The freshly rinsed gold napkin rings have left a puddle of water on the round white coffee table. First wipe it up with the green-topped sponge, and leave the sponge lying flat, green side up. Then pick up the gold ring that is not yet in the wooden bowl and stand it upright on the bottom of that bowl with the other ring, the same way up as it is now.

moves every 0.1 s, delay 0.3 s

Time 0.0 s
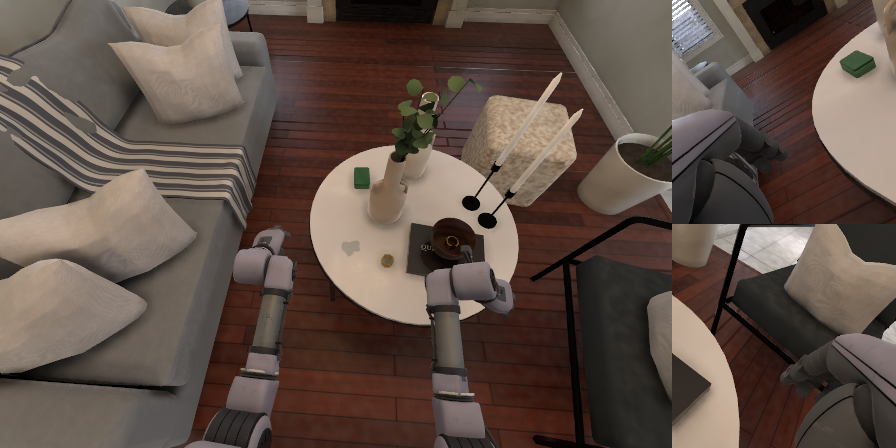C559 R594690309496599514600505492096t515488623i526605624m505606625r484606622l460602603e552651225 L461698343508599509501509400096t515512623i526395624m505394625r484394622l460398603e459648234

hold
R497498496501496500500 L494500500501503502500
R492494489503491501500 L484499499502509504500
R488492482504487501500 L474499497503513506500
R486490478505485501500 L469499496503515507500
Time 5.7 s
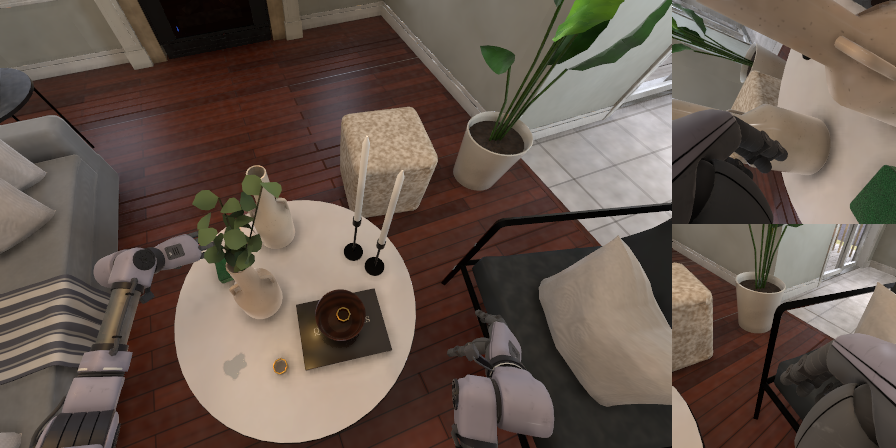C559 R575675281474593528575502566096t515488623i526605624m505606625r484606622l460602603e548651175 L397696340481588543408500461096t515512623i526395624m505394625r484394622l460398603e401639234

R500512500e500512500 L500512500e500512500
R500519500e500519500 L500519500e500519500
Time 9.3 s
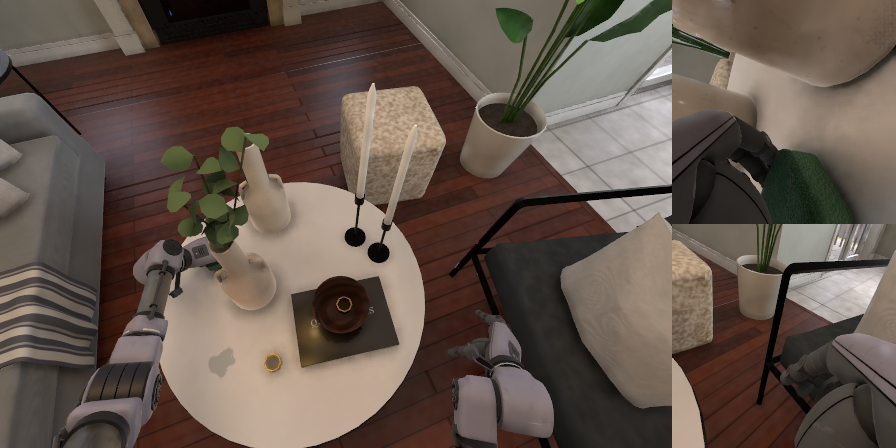C559 R575675281474592528575502566096t515488623i526605624m505606625r484606622l460602603e548651175 L404714349482588544408500462055t514489624i524418626m505420625r486420622l465421610e413637252

Lt502478494i499515497m500511498r501508500l501506500
Lt501492498i499510498m500508499r501509500l502507500
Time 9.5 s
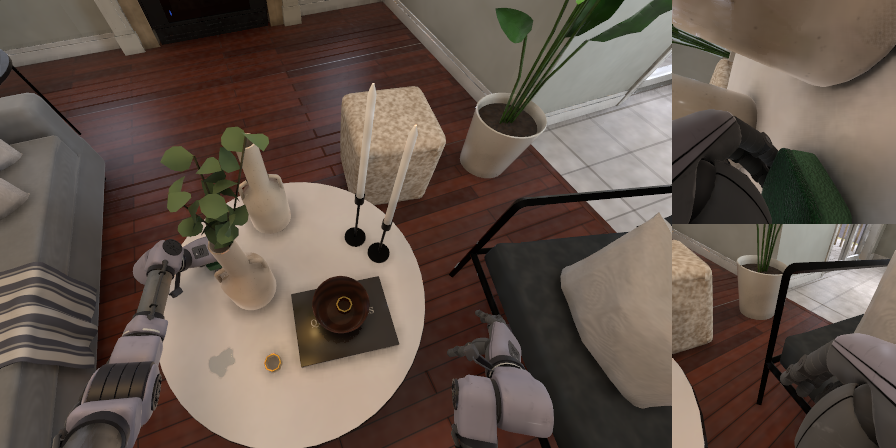C559 R575675281474592528575502566096t515488623i526605624m505606625r484606622l460602603e548651175 L404714349482588544408500462045t515482624i523422625m505421625r486422622l466423610e413637252

Lt500497500i499506499m500506500r501508500l501506500
Lt500499500i500505500r501507499l501505500
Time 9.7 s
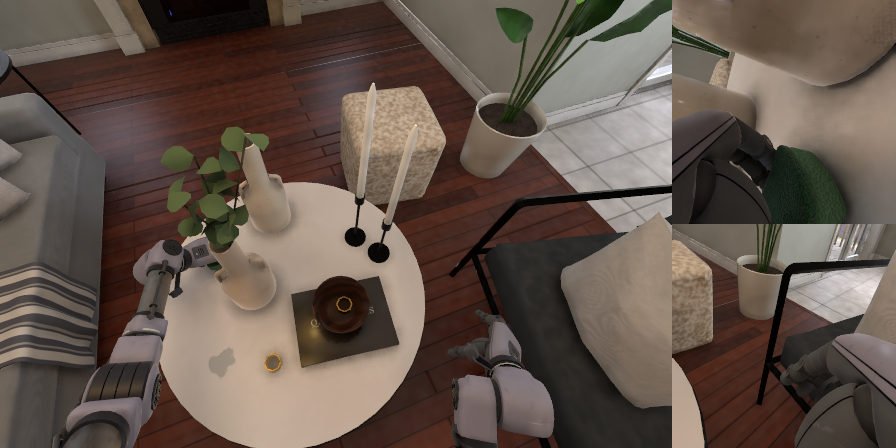C559 R575675281474592528575502566096t515488623i526605624m505606625r484606622l460602603e548651175 L404714348482588544408500462027t516469622i523428625m505426624r487424622l466426610e413637252

L498500499t500500501i500503500m500503500
L496491498t500499500i500502500
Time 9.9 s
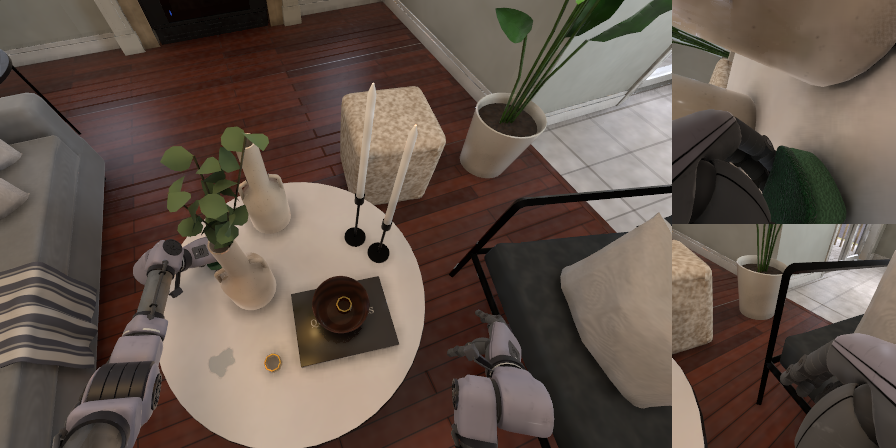C559 R575675281474592528575501566096t515488623i526605624m505606625r484606622l460602603e548651175 L404714348482588544408500462028t516471622i523429624m505428624r487428622l467430610e413637252

L493480497t500498500i500502500m500502500
L491469494t500496500i500502500
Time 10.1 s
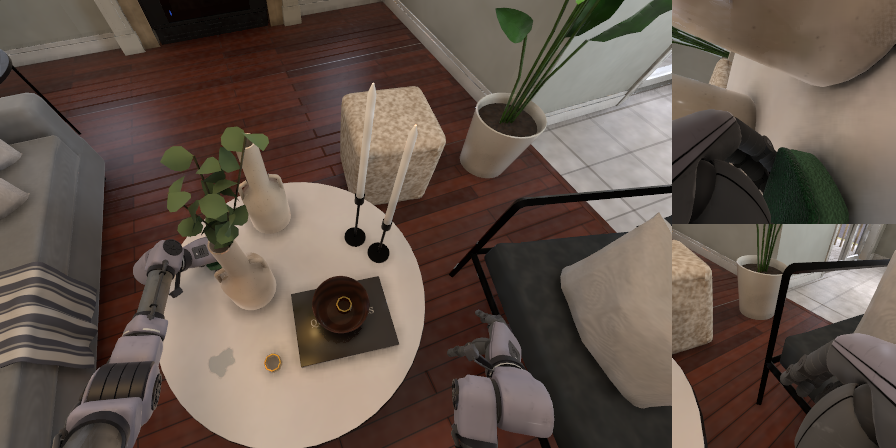C559 R575675281474592528575502566096t515488623i526605624m505606625r484606622l460602603e548651175 L404714348482588544408500462032t515476623i523429625m505429625r487430622l468433610e414637252

L490461491500499500500t500496500i500502500
L489461482500498500500m500502500
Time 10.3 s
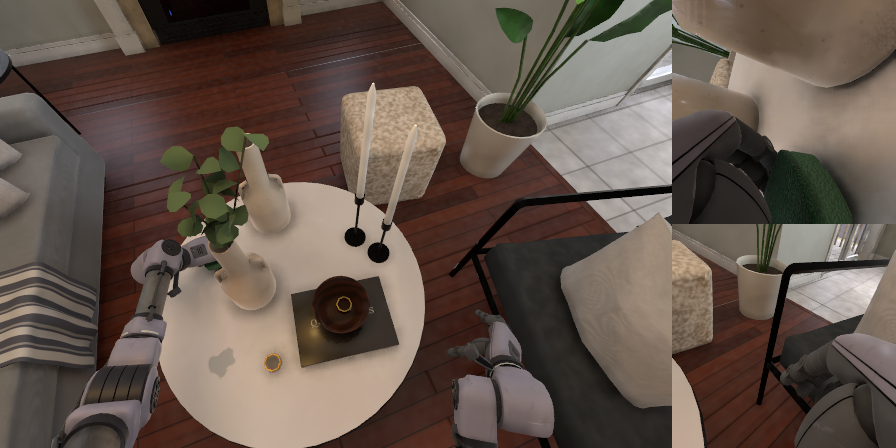C559 R575675281474592528575502566096t515488623i526605624m505606625r484606622l460602603e548651175 L403712348482588544408500462037t515480624i523428625m505429625r487432622l468434610e413637251

L490467471500497500500
L494481459500495500500t500494499
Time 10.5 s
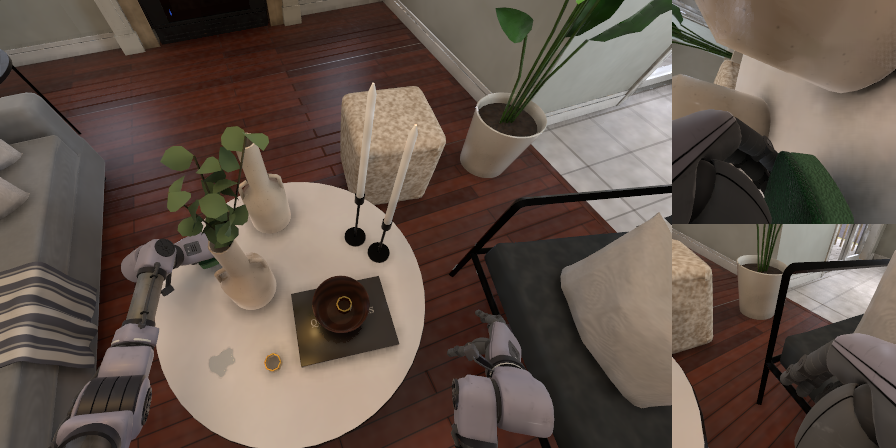C559 R575675281474592528575502566096t515488623i526605624m505606625r484606622l460602603e548651175 L401705347482588544408500462041t515483625i523427626m505428625r487432622l468434610e410638247

L498493450500493499500
L504501446500492499500
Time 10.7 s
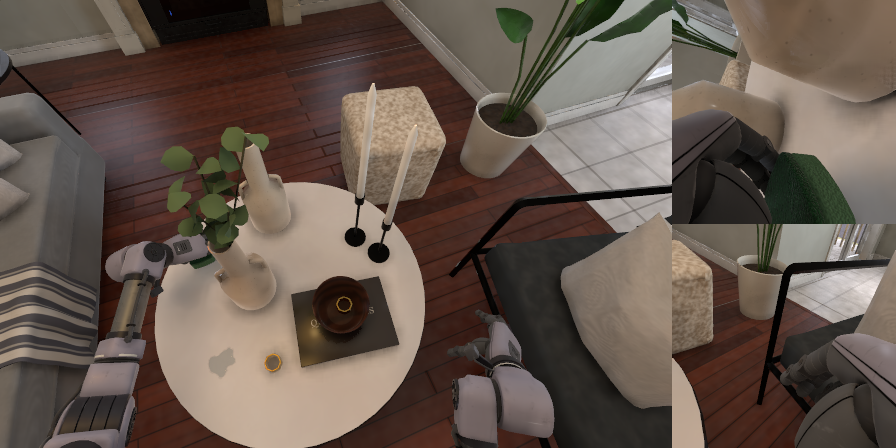C559 R575675281474592528575502566096t515488623i526605624m505606625r484606622l460602603e548651175 L400698344481588543408500461042t515484625i523427626m505428626r487432622l468434610e405639240

L508501447500493500500
L514501449500492500500i500502499
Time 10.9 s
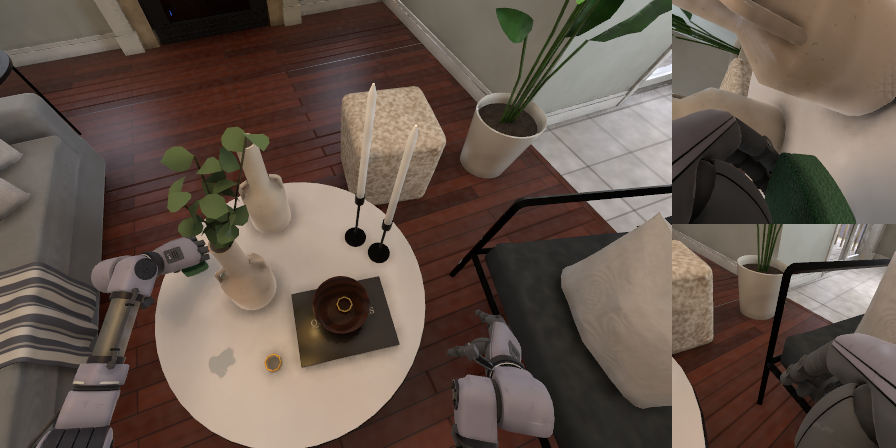C559 R574675281474592528575502566096t515488623i526605624m505606625r484606622l460602603e548651175 L398693334479588542410499456043t515485625i523427626m505428626r487432622l468434610e399640229

L518501452500492499500
L524501453500492499500
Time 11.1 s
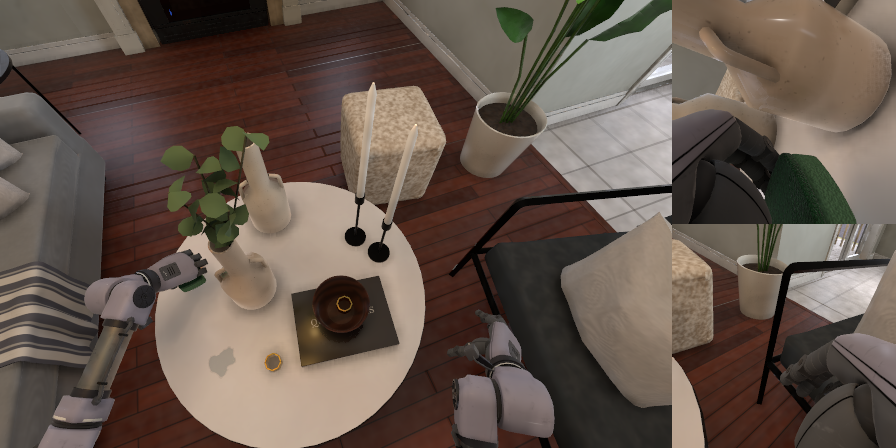C559 R574675281474592527575502566096t515488623i526605624m505606625r484606622l460602603e548651175 L398693325477588541412500452043t515485625i523427626m505428626r487432622l468434610e395640217

L530501455500492500500i500503500
L535502458500492500500
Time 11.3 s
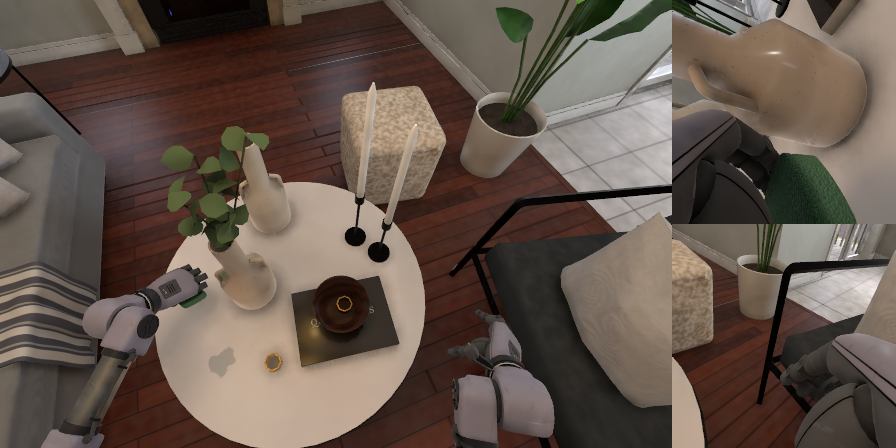C559 R574675281474592527575502566096t515488623i526605624m505606625r484606622l460602603e548651175 L401693314475588540415500448044t515486625i523426626m505428626r487432622l468434610e392639205

L537502463500493500500
L540502467499493500500
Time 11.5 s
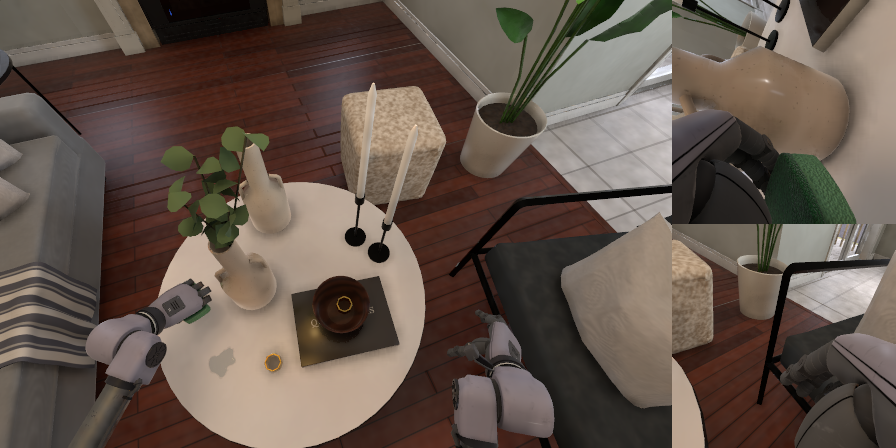C559 R574675281474592528575502566096t515488623i526605624m505606625r484606622l460602603e548651175 L407693302473588538419500442044t515485625i523426625m505428626r487432622l468434610e393638194

L540505472499493500500
L534514480500495500500
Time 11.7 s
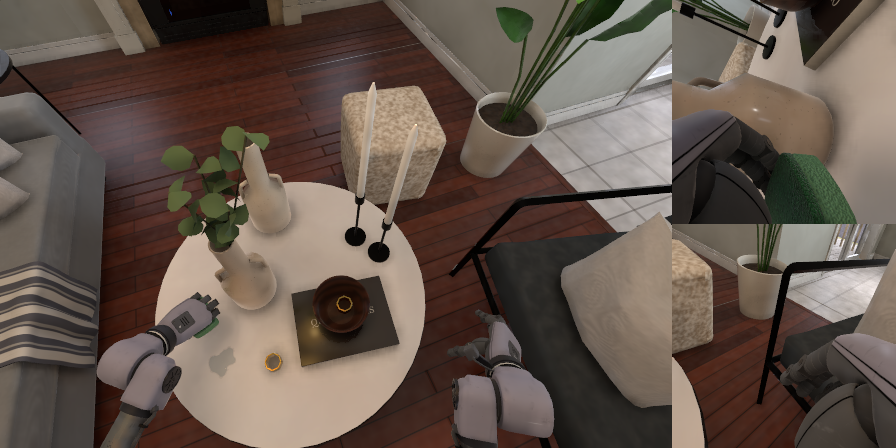C559 R574675281474593527575502566096t515488623i526605624m505606625r484606622l460602603e548651175 L414694293470588537422500437044t515485625i523426626m505428626r487432622l468434610e400640185

L525524488500497500500
L515529495
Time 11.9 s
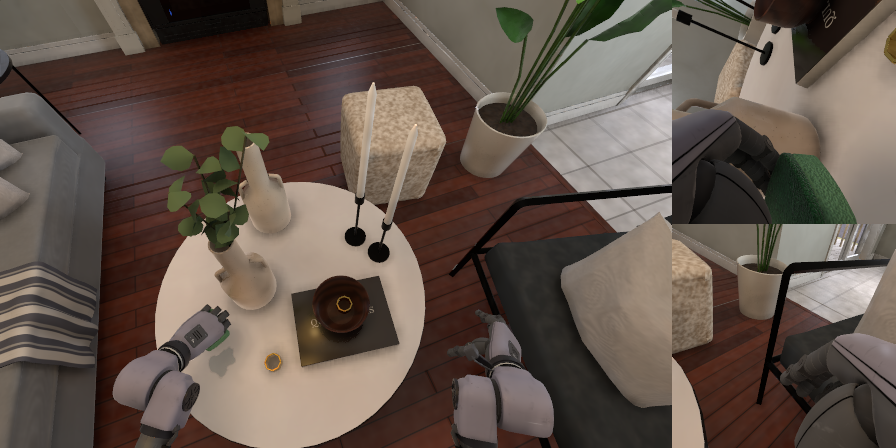C559 R574675281474593527575502566096t515488623i526605624m505606625r484606622l460602603e548651175 L422694287469588535426500433044t515485625i523426626m505428626r487432622l468434610e413643177

L508527499500499500500
L505525501
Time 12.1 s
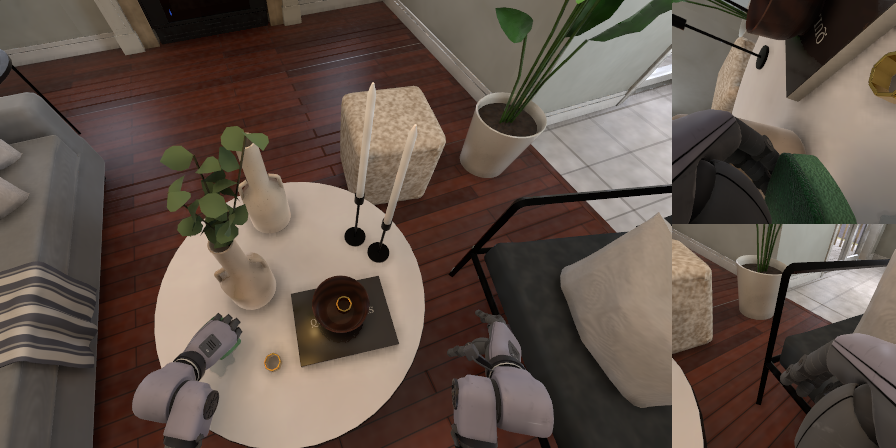C559 R575675281474593528575501566096t515488623i526605624m505606625r484606622l460602603e547651175 L429698283467588534428500431044t515485625i523426626m505428626r487432622l468434610e427645172

L504523501
L504521501
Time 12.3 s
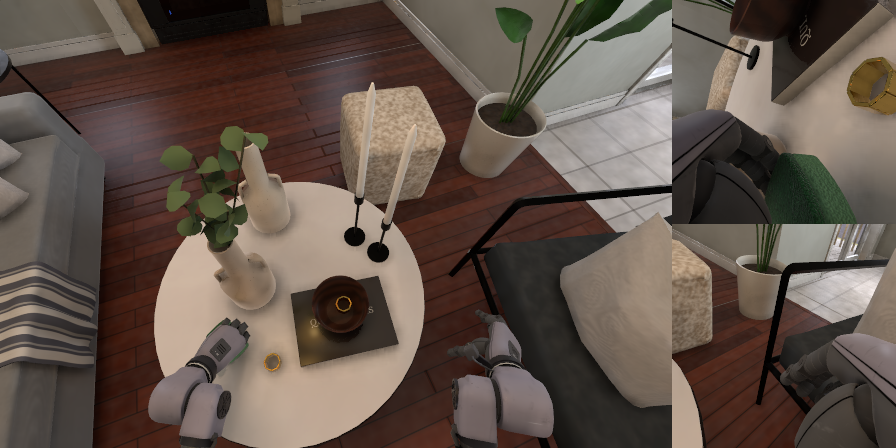C559 R575675281474593528575501566096t515488623i526605624m505606625r484606622l460602603e547651175 L431702282467588533428500430044t515485625i523426626m505428626r487432622l468434610e434646172

L503518501
L502512501
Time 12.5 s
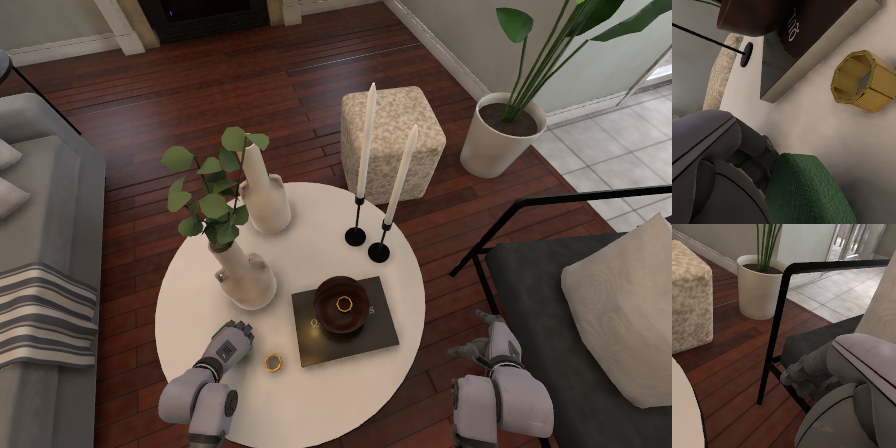C559 R574675281474592528575502566096t515488623i526605624m505606625r484606622l460602603e548651175 L432708282467588533429500430044t515485625i523426626m505428626r487432622l468434610e437647172

hold
L500505499
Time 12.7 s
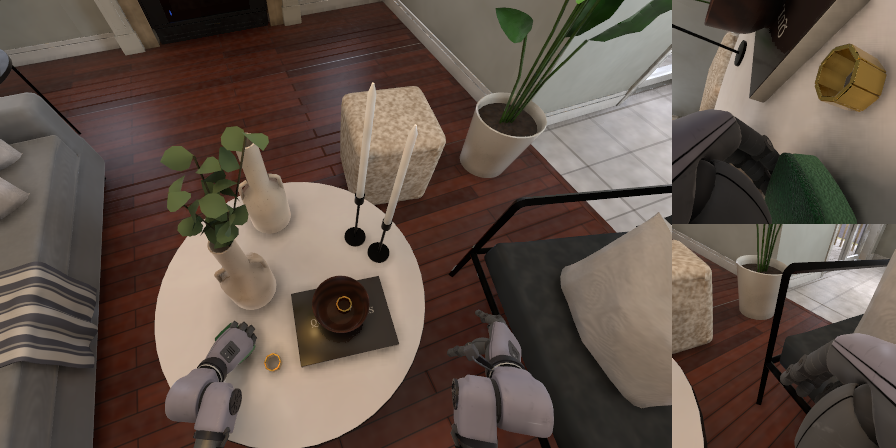C559 R575675281474593528575501566096t515488623i526605624m505606625r484606622l460602603e548651175 L433712282467588533429500430044t515485625i523426626m505428626r487432622l468434610e438647174

hold
L499505498
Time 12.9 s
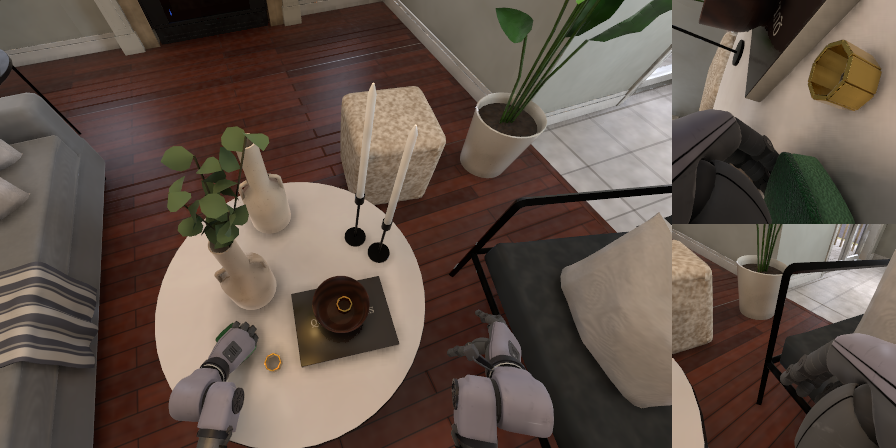C559 R574675281474592528575501566096t515488623i526605624m505606625r484606622l460602603e548651175 L434714283467588534429500430044t514486625i523427625m505428626r487432622l468434610e439648174

L493504492
L485504485
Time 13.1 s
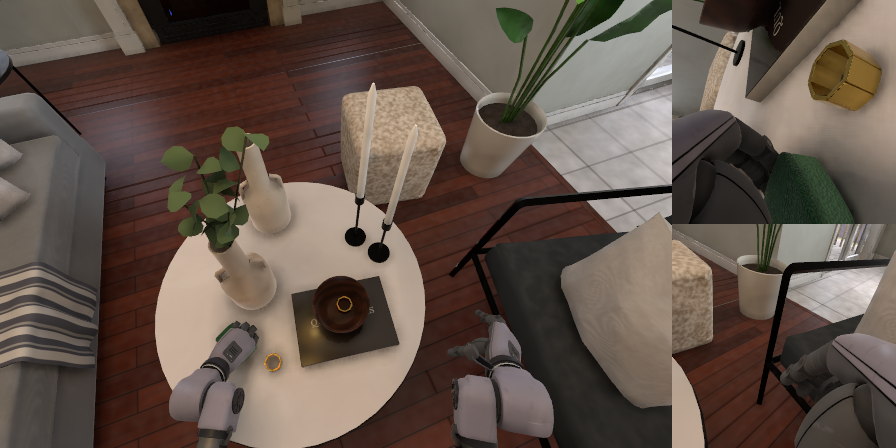C559 R574675281474592528575502566096t515488623i526605624m505606625r484606622l460602603e548651175 L434714283467588534429501430044t514486625i523427625m505428626r487432622l468434610e439648174

L479505478
L475505474
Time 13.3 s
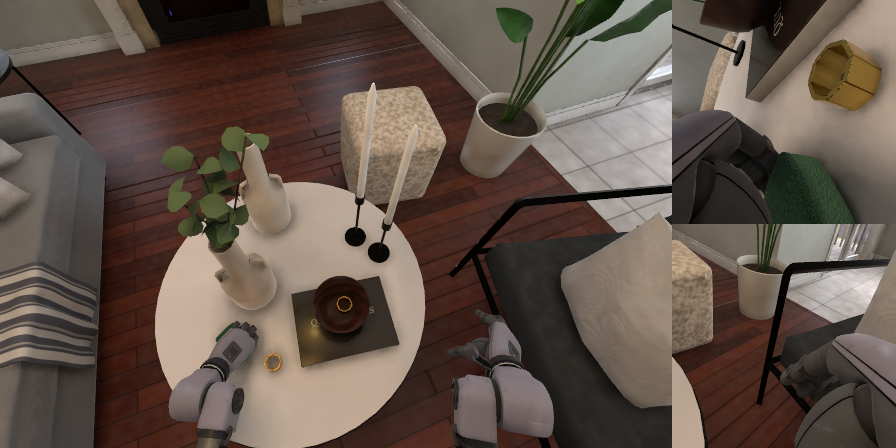C559 R575675281474592528575502566096t515488623i526605624m505606625r484606622l460602603e548651175 L434714283467588534429501430044t514486625i523427625m505428626r487432622l468434610e439648174

L474505472
L475505473
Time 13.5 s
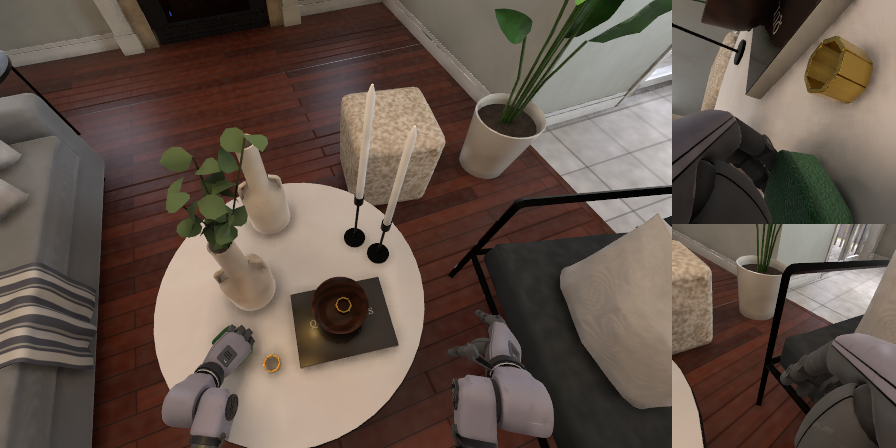C559 R575675281474592528575501566096t515488623i526605624m505606625r484606622l460602603e547651174 L431714280467588535429501430044t515485625i523425626m505428626r487432622l468434610e435647172

L476505473
L478505474
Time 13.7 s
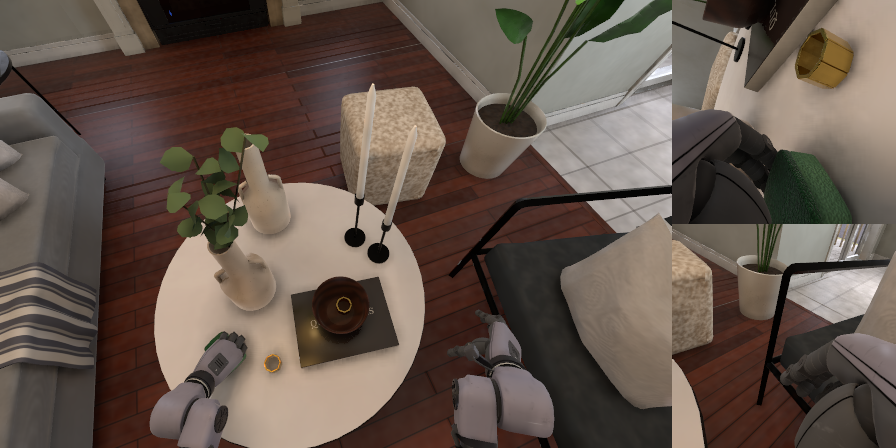C559 R575675281474592528575502566096t515488623i526605624m505606625r484606622l460602603e548651174 L427714277467588535429501430044t515485625i523424626m505428626r487432622l468434610e430644168

L489505478
L502505484
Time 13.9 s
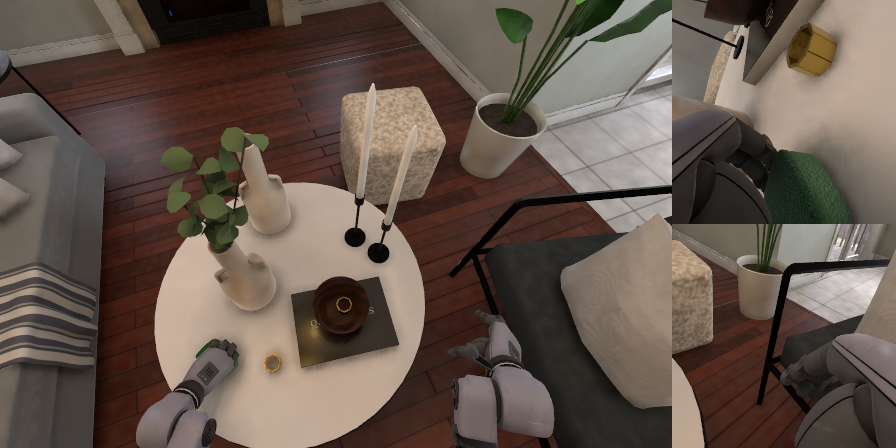C559 R575675281474592528575502566096t515488623i526605624m505606625r484606622l460602603e548651174 L421714271468588535429502430044t515485625i523424626m505428626r487432622l468434610e424641165

L515505496
L522505508t501494500
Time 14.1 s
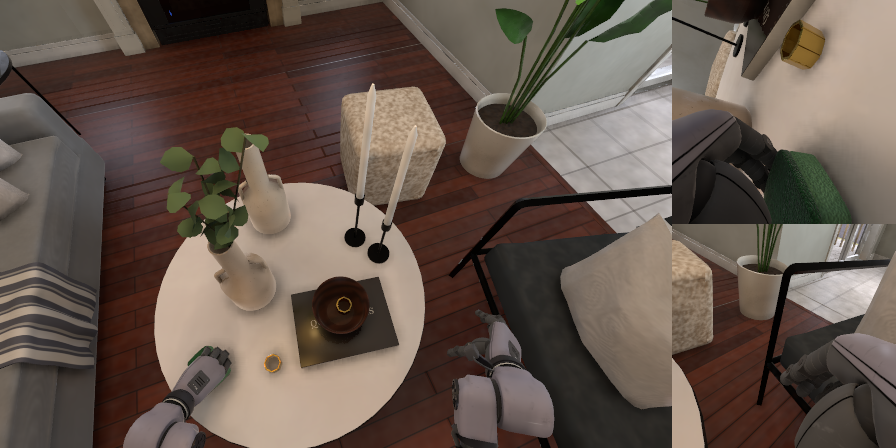C559 R575675281474592528575502566096t515488623i526605624m505606625r484606622l460602603e548651174 L417714267468588535429502430044t514485625i523424626m505428626r487432622l468434610e418637162

L525504517
L526504522
